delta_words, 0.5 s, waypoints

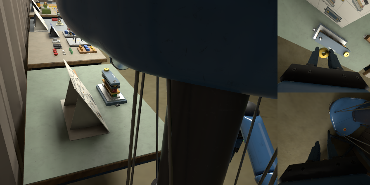R 394 611 702, 0 99 12, -59 9 -80, 26. L -118 436 1266, -2 100 7, -70 -6 71, 32. Base. Camera 691, 2 44 90, 100 -5 0

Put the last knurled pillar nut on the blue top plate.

R right 0 tipaway 0 L right 2 down 74 near 12 tipnear 4 tipright 1 close 32 B500500500
